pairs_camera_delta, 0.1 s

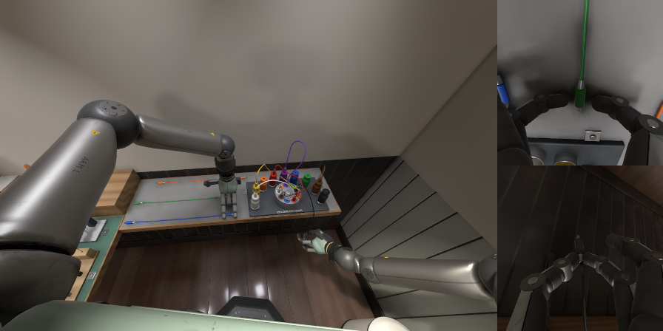R 293 340 835, -27 1 96, -82 52 -24, 1, tips 0 -9 145, 23 41 147, 0 10 147, -23 41 147. L -85 145 777, 0 69 72, -7 -72 69, 26, tips 0 23 129, 23 -103 129, 0 -21 130, -23 -102 130. Base. Camera 1512, 0 -69 -72

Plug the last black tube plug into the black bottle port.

R: grip=-1 thumb thumb_x=+0 thumb_y=+9 thumb_z=-4 index index_x=+0 index_y=+0 index_z=+0 middle middle_x=+0 middle_y=-13 middle_z=-5 ring ring_x=+0 ring_y=+1 ring_z=+1 | L: position x=+0 y=+0 z=+0 grip=-1 thumb thumb_x=+0 thumb_y=+0 thumb_z=+0 index index_x=+0 index_y=+0 index_z=+0 middle middle_x=+0 middle_y=+1 middle_z=+1 ring ring_x=+0 ring_y=-3 ring_z=-3 | base forward=+0 left=+0 turn_left=+0.0
